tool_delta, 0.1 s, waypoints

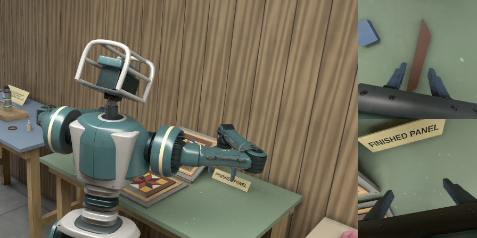R 256 826 1710, 0 100 0, 78 0 -62, 110. L -319 877 1970, 0 100 0, -78 0 62, 48. Base. Camera 923, 2 32 95, 100 -8 0

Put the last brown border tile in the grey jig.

R500500500500500500500 L500500515500500501490 B500500500
